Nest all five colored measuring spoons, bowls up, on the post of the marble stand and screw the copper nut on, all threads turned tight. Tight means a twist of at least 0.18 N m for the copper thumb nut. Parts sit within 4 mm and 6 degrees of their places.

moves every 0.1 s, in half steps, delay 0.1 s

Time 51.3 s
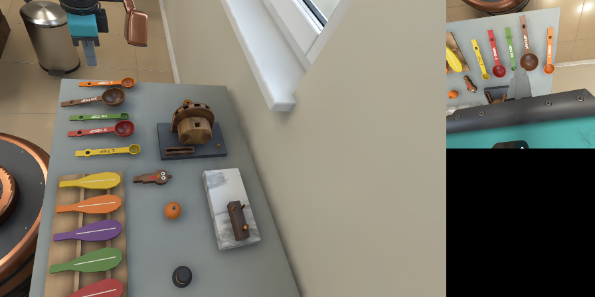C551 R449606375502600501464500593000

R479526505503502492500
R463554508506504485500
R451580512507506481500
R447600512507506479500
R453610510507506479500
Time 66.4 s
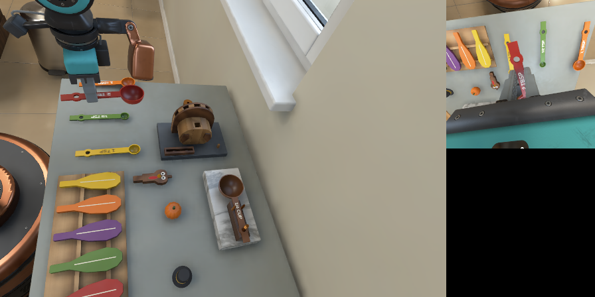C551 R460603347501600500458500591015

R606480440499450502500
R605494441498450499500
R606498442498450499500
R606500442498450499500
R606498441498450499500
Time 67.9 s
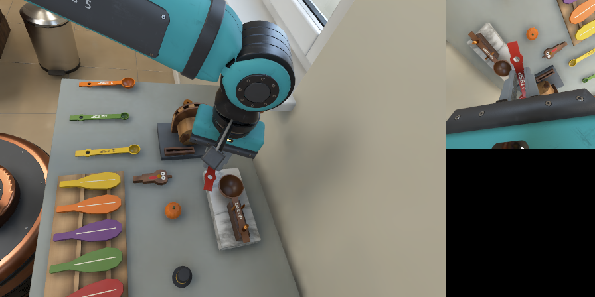C551 R526601312500600500400500506015

R604514445498452500500
R598532448500454500500
R577566459500464498500
R550594473500476498500
R523598486
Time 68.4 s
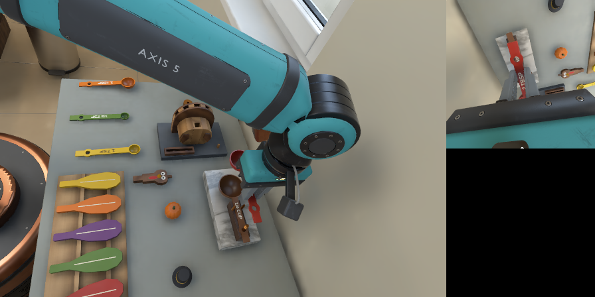C551 R545610302500600500403500477015

R507580495
R500548500
hold
R498504501
hold
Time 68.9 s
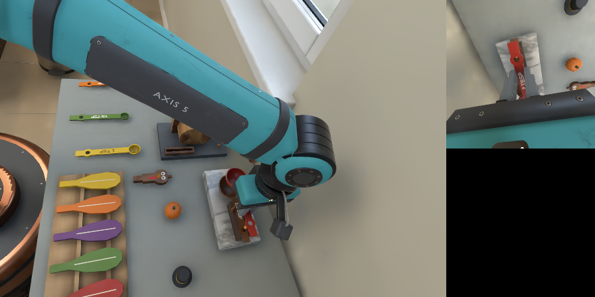C551 R546621301500600500403500475015

hold
hold
hold
R499496504
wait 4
R498504500500498500500
R498514500500496500500
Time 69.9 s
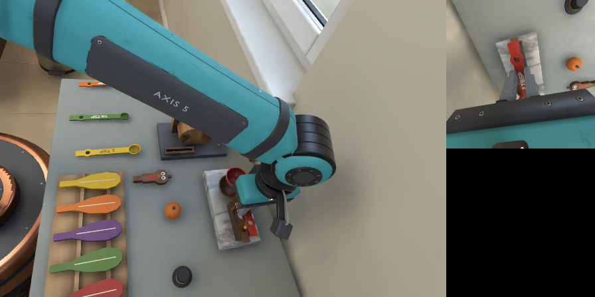C551 R546621301500600500403500475015

R498522500
R498528501
R498528501
R498530501
R498530501
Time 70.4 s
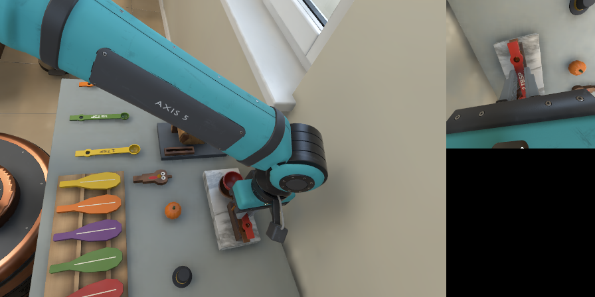C551 R546627301500600500404500474015

R498528501
R498518501
hold
hold
hold
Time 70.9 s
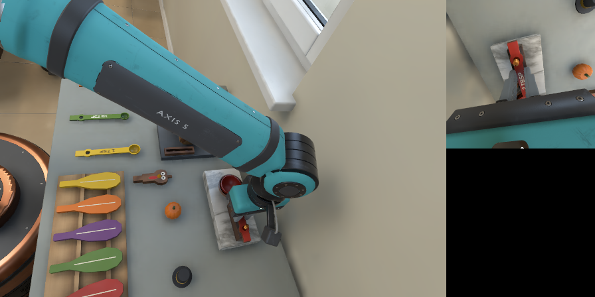C551 R546631301500600500404500474015

R500498500500500500512
hold
hold
R498498501
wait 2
R498472501
R498444501
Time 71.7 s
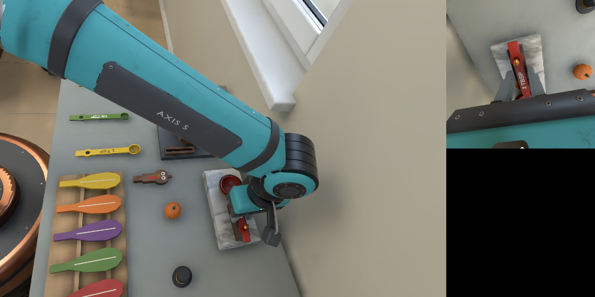C551 R546631301500600500404500474027

R497406503
R492384506500502500500
R472384528502512501500
R447402550502522501500
R420438575502534500500
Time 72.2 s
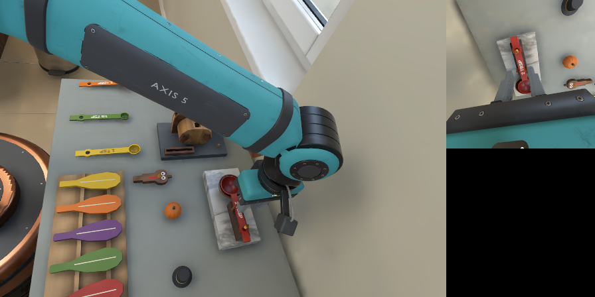C551 R544612303500600501403500477027

R404470588502540500500
R396494597504544501500
R394502600504546500500
R393504601504546500500
R392502600504546500500
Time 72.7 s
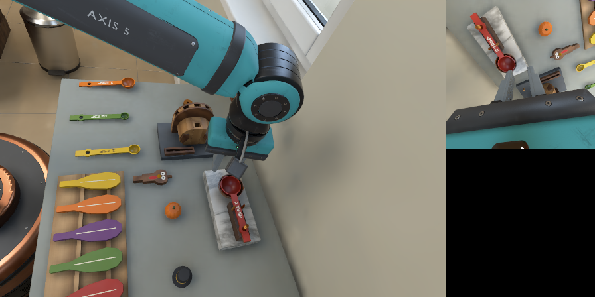C551 R525608321500600502400500506027

R392502600504544500500
R394502600506544499500
R393502599506544500500
R395502599506546500500
R395502598504546499500
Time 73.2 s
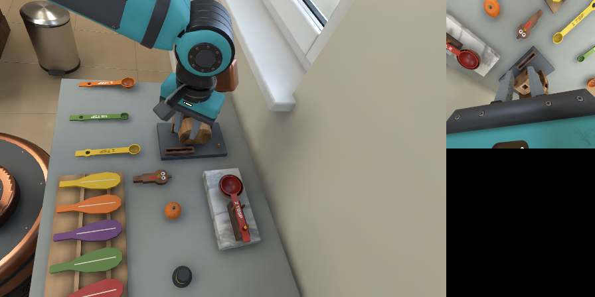C551 R503609342502600504407500537027

R395504599504546498500
R393504600503546498500
R395502598504544499500
R394502599504544499500
R394502598504544499500
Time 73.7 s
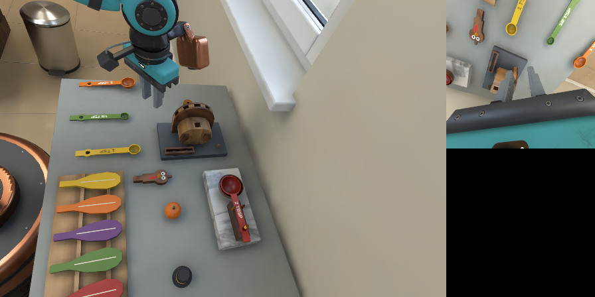C551 R482610362505600505424501565027

R394504597503546497500
R394506596504546498500
R396512597504544498500
R397524595504544498500
R403542590504542498500
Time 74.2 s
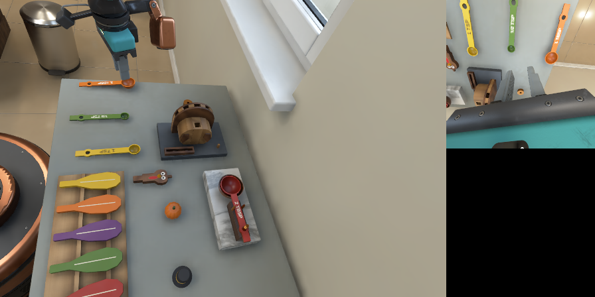C551 R461612382509600505449501586027

R409562583503540499500
R422584570503532499500
R439596557503526499500
R458594540501518498500
R473576524
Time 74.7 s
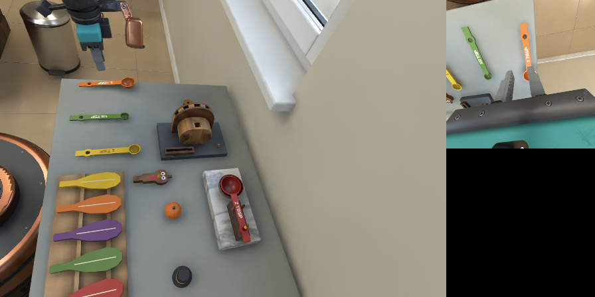C551 R444627398512599503472500596027

R485548513502506500500
R493522505502502500500
hold
hold
hold
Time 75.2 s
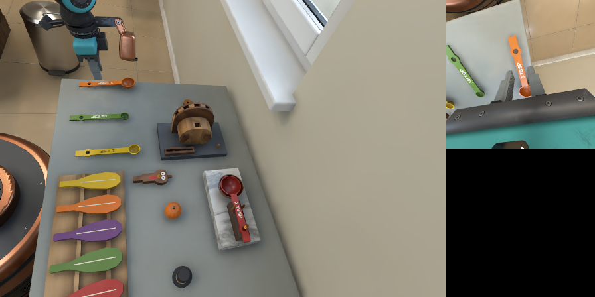C551 R442635400512599503476500597027

hold
hold
R498498498
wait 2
R501516496
R501536496
R501550496
R501548496
R498532498
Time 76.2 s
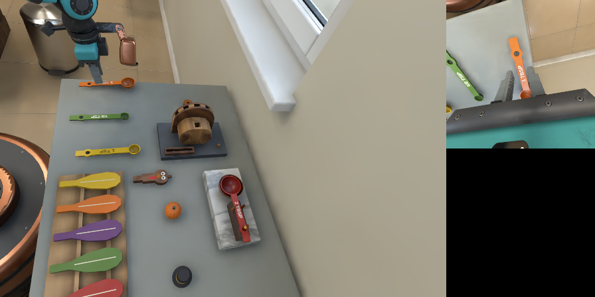C551 R442641400512599503475500597027

R498516498
hold
R498498498500498500473
hold
hold
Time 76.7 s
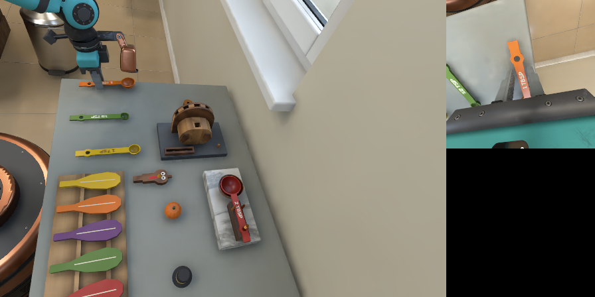C551 R442644399512599503475500597015

hold
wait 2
R498474500500502502500
R498448500499500504500
R498410500499500506500
R496386497498500508500
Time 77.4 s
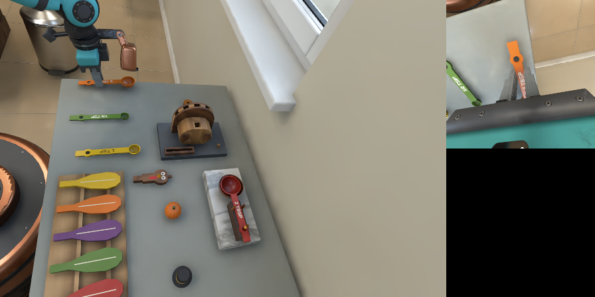C551 R442639399510599503475500597015

R499370496498498510500
R504364489498496512500
R519368478496490511500
R535378463496484509500
R556398442496474507500
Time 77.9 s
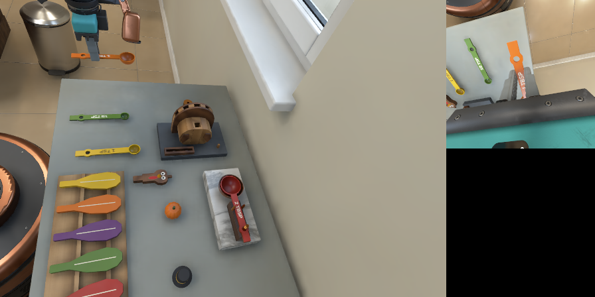C551 R443614397503600501472500596015

R573422427496466505500
R587450415497462503500
R596472409497458501500
R599490405498458499500
R600498402498456499500
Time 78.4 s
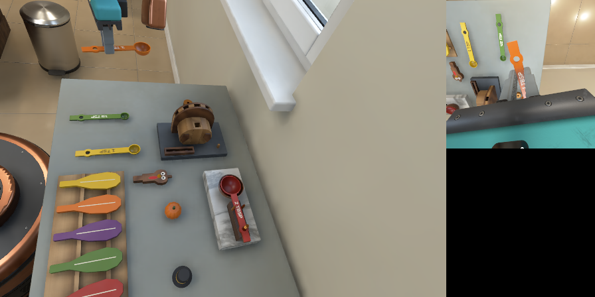C551 R460600382500600500450499586015

R601500403499456497500
R601500403498456499500
R602502403498456499500
R601502402499456499500
R601502403499456499500
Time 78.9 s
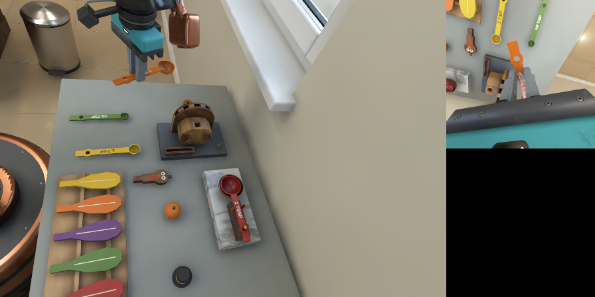C551 R480601362499600500425499567015

R600500402499456498500
R601500402499456498500
R601502403499456498500
R602502403499456498500
R600502404499456498500
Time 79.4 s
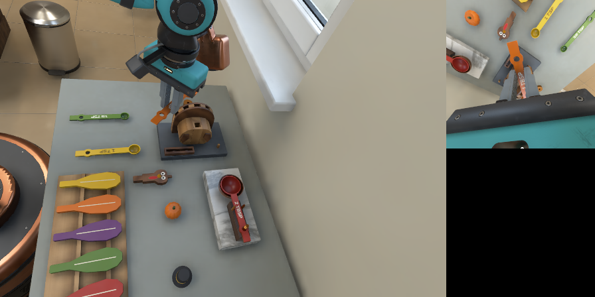C551 R501601343500600501409499540015

R601502404499456498500
R601500404499456498500
R600500404498456499500
R601500404498456498500
R600500405498458498500
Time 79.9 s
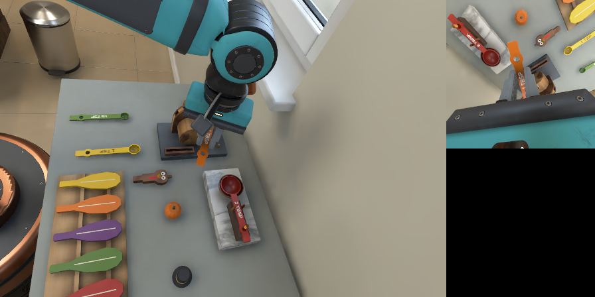C551 R522601323500600501400500510015

R599502406500458500500
R595516409500460500500
R588538416498462500500
R565572436498472498500
R541594462498482498500
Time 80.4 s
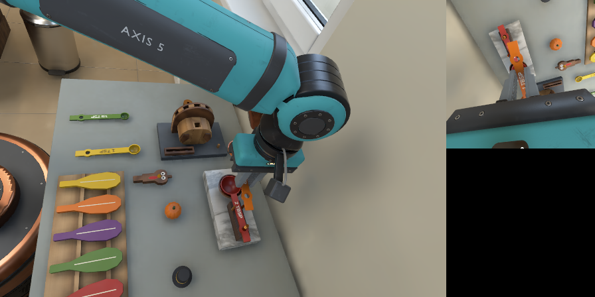C551 R542605304499600501402499481015

R516594483
R503576495
R500546500
hold
hold
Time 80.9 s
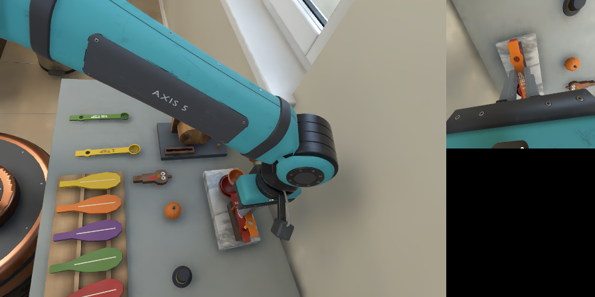C551 R546621301500600500403500475015

R497498503
hold
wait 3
R497496503
hold
hold
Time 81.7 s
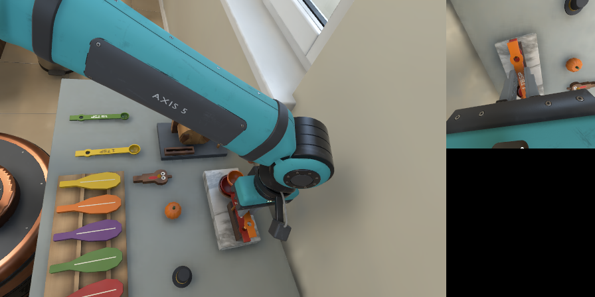C551 R546622301500600500403500476015

hold
hold
R500506502500498500500
R501518502500496500500
R501528502
R500532502
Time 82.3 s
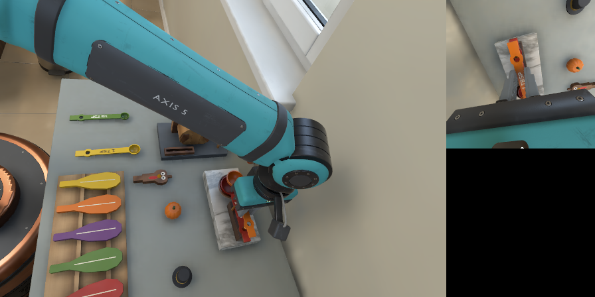C551 R546624301500600500403500474015

R498532501
R498532501
R500522500
hold
hold
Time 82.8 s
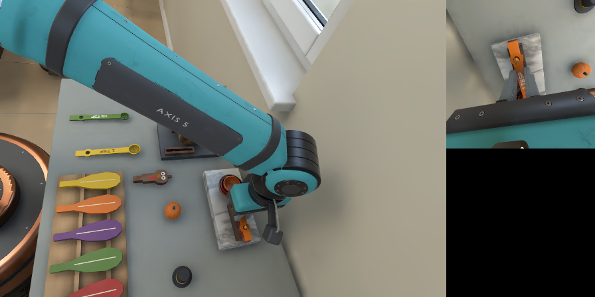C551 R546630301500600500403500474015

R498498501
hold
hold
R498496501500500500512
hold
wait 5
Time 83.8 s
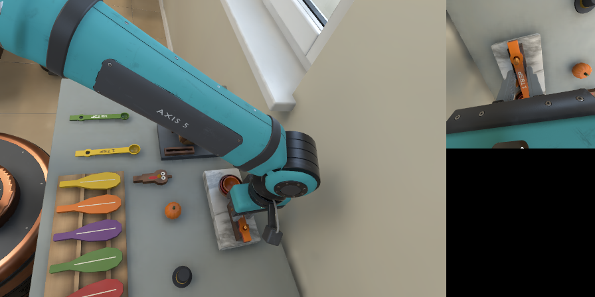C551 R546630301500600500403500474027

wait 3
R498474501
R495448503500502500500
R485414509500508500500
R469400515500516500500
R444418525502528500500
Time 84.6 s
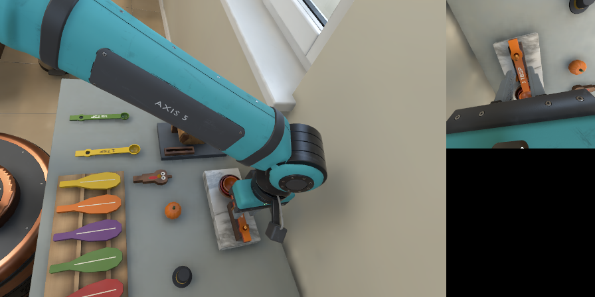C551 R545622302500600500403500476027

R423450534502538500500
R410482538502546500500
R406498541502548500500
R406502541502548500500
R405502542502548500500
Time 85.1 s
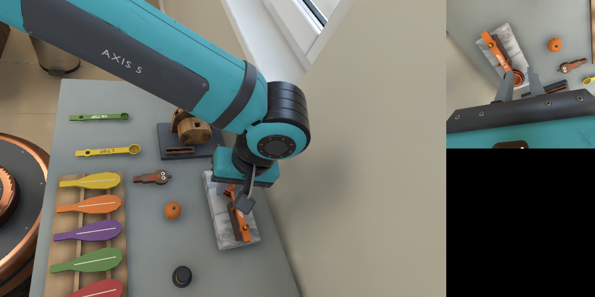C551 R530614308500600501400500504027

R403502543502548500500
R404502544504548499500
R405504543504548499500
R406504542504550499500
R406504541502550499500
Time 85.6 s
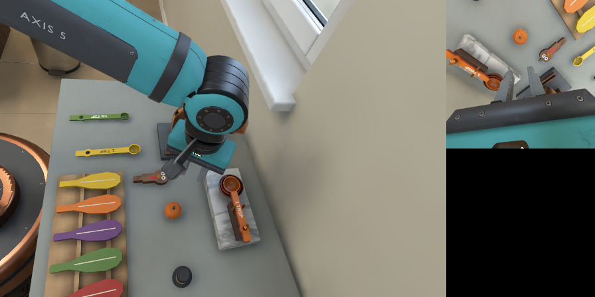C551 R510615317502600503407500538027

R404502541502548499500
R406502541502548499500
R405502542502548499500
R405502541503548500500
R404504540503548500500
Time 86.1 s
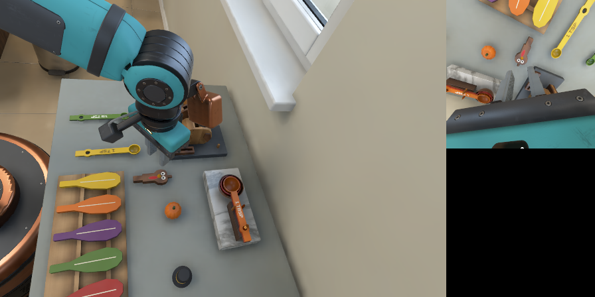C551 R491616326504600503426501568027

R406508540503548500500
R404512540501550498500
R405524540501548498500
R406536538502548497500
R413560538501544498500
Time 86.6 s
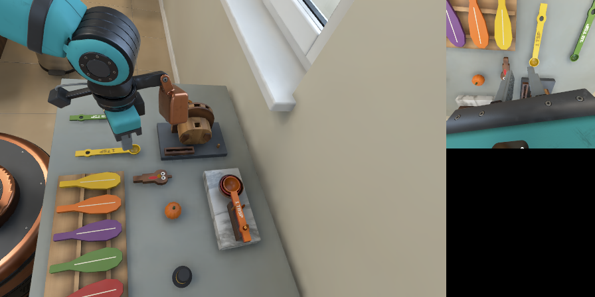C551 R472619334506600503454500589027

R423578532501540498500
R443582524500530500500
R463570514502518499500
R482544508
hold
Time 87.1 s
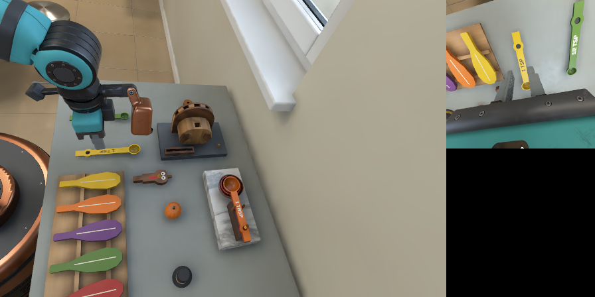C551 R459634339507600502476500597027

R496504501500500500500
hold
R498498500
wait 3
R500500498
hold
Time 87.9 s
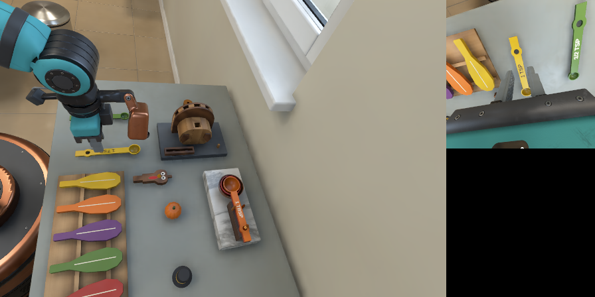C551 R459636340508600502476500597027

hold
hold
hold
R496514497
R496532497500502500500
R496546497
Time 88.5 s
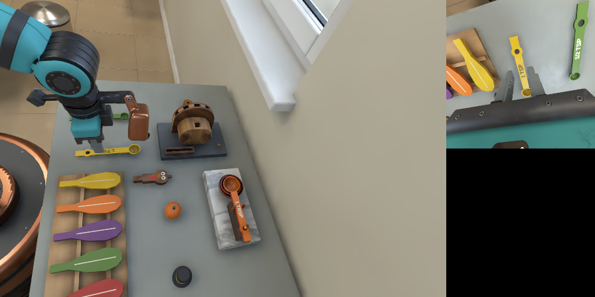C551 R459638339507600502476500597027

R498546500
R498532500
hold
hold
R498498500500500500473
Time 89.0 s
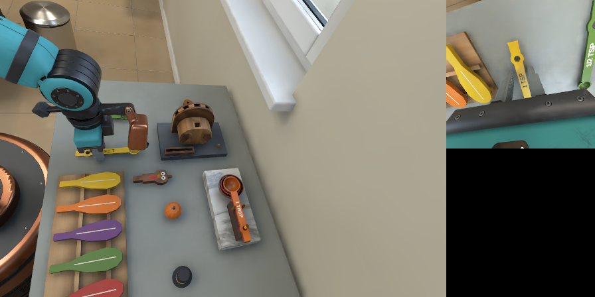C551 R459644339507600502477500597027

hold
hold
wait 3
R498472500
R498444500500500502500
R498406500499498504500
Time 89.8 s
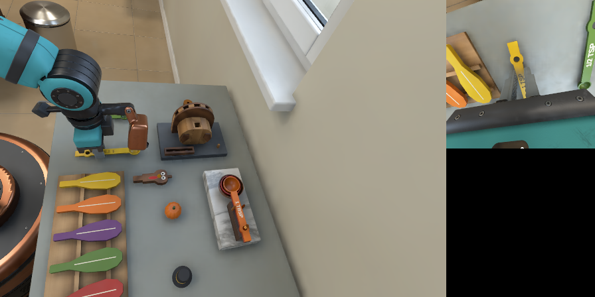C551 R459643339507600502477500597015

R500382498498498508500
R511366494496492507500
R523362486496486507500
R548378478496474507500
R567398470499464506500
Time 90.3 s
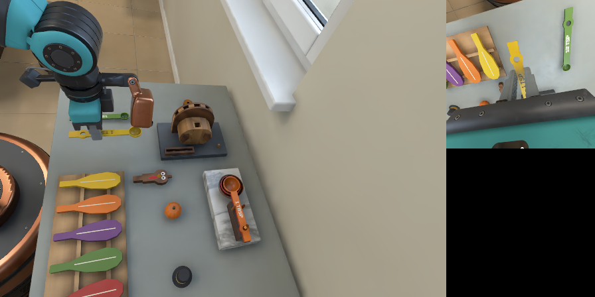C551 R461618338503600500472501596015

R584432462498456506500
R591458459499452502500
R595480458499450502500
R597492458500450500500
R596498459498450499500
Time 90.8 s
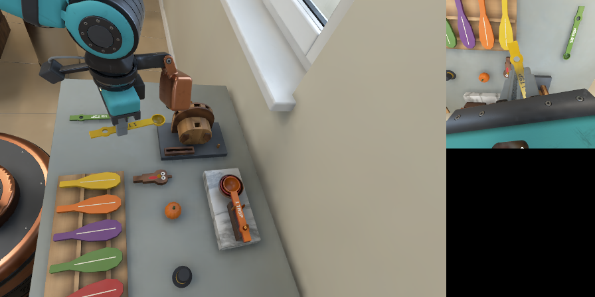C551 R478607330500600500443500582015

R595500458498450499500
R595500460498450499500
R594500458499450499500
R595500459500450500500
R594498459500450500500
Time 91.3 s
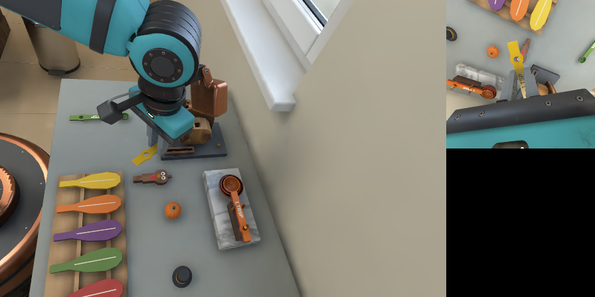C551 R498607322500600500418500557015

R594498458500450500500
R594498459499450498500
R593500459499450498500
R594500460499450498500
R594500460499450498500
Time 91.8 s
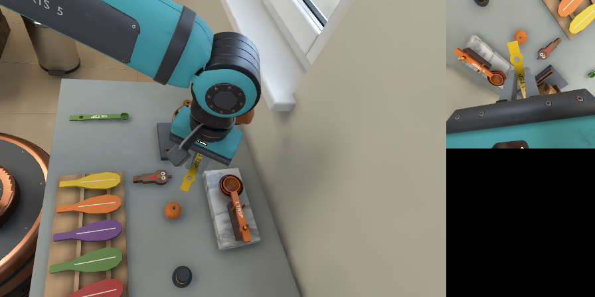C551 R518607313500600500403500524015

R595498459500452500500
R595500458500452500500
R593506461500452500500
R586532465500454498500
R572558469500460498500
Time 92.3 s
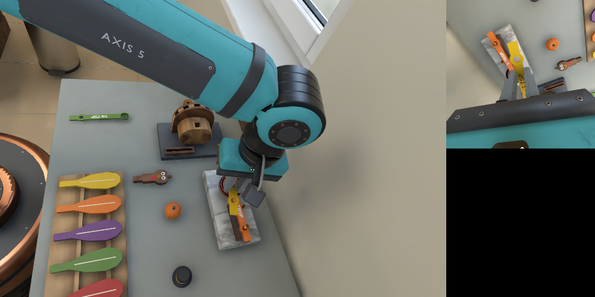C551 R538608305500600500401500489015

R549574478498474498500
R527570489
R507544497
R498520501500498500500
R498504501
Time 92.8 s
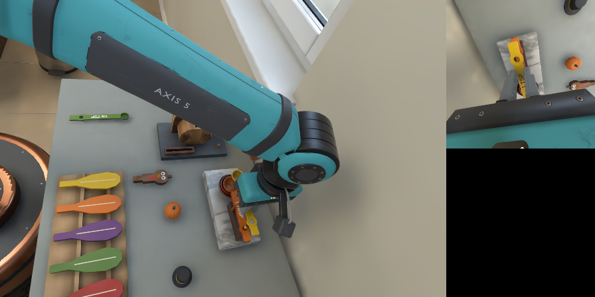C551 R546621301500600500403500475015

hold
hold
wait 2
R498496501
R498494501
hold
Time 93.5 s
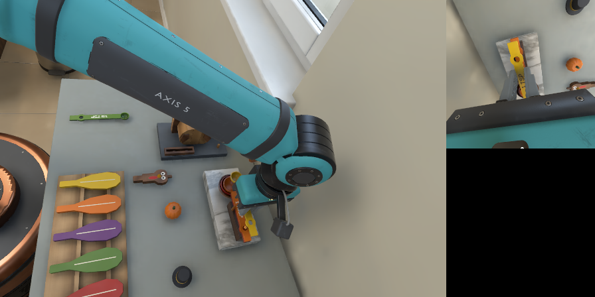C551 R546621301500600500403500474015

hold
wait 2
R498508501
R498518499
R498528499
R498530499
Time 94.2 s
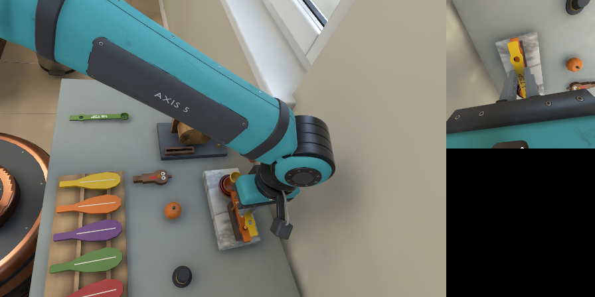C551 R546623301500600500403500474015

R498530501
R498530501
R498520501501500498500
hold
hold
